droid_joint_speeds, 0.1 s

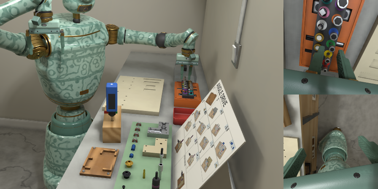R joints 154 64 -99 112 -118 152 -157, 378 -316 312, 1 0 -100, -53 -84 0, 110. L joints 96 44 -66 75 130 -135 27, 604 334 113, 1 0 -100, -78 -62 0, 27. Torso joints 223. Base. Camera 1426 -858 631, -63 66 -40, 71 70 4

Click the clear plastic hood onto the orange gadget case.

[0.00, -0.01, 0.00, 0.00, 0.00, 0.00, 0.00, 0.00, -0.15, 0.00, 0.06, 0.01, -0.18, 0.14, -0.11, 0.75, 0.000, 0.000, 0.000, 0.00]
